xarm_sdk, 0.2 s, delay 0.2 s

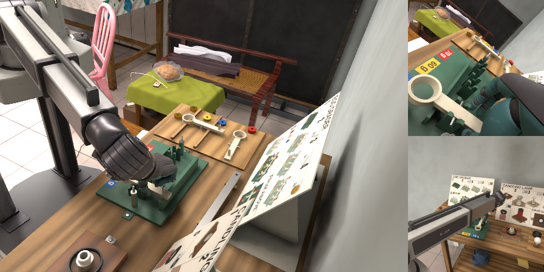R 654 -74 61, -4 2 -100, -11 99 2, 28, tips 15 26 122, 24 69 123, 6 68 123, -9 31 77, -18 32 69. Base. Camera 1022 -488 658, -39 69 -61, 83 55 9
arm.set_servo_cartesian([653.8, -73.6, 60.7, 178.6, -2.3, -173.7])
arm.set_gripper_position(252)
arm.move_thumb(14.8, 26.1, 122.2)
arm.move_index(24.0, 69.0, 122.9)
arm.move_middle(6.2, 68.5, 122.6)
arm.move_ring(-8.6, 31.1, 77.5)
arm.move_little(-17.9, 32.3, 68.8)
base.move(0.0, 0.0, 0.0)

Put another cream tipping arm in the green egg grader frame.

arm.set_servo_cartesian([654.6, -72.2, 80.7, 179.0, -1.2, -173.7])
arm.set_gripper_position(329)
arm.move_thumb(14.8, 21.1, 122.2)
arm.move_index(24.0, 73.9, 122.9)
arm.move_middle(6.2, 73.5, 122.6)
arm.move_ring(-8.6, 31.5, 77.9)
arm.move_little(-17.8, 32.3, 70.7)
base.move(-0.1, 0.0, 0.0)
